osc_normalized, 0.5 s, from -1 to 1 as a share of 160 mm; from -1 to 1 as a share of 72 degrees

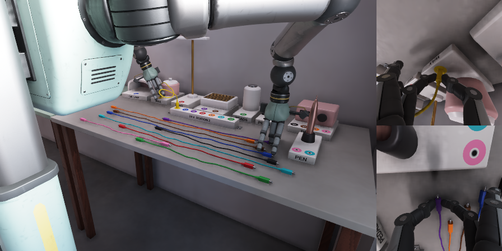R 550 -365 797, -1 0 -100, -100 -3 1, 9, tips 0 -16 144, 23 96 135, 0 11 145, -23 98 133. L 731 296 834, 18 -38 -91, 79 61 -10, 4, tips 0 11 142, 23 -78 145, 0 -10 146, -23 -84 143. Base. Camera -255 -529 1180, 77 50 -39, 54 -84 -1

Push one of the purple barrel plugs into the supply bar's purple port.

[0.000, 0.000, 0.000, 0.000, 0.000, 0.000, 0.79, 0.000, 0.025, 0.003, 0.000, -0.010, 0.002, 0.000, -0.022, 0.002, 0.000, 0.000, 0.000, 0.000, -0.004, 0.017, 0.000, 0.000, 0.000, 1.00, 0.000, 0.005, 0.010, 0.000, 0.000, 0.000, 0.000, 0.000, 0.000, 0.000, 0.000, 0.000, 0.000, 0.000, 0.000]
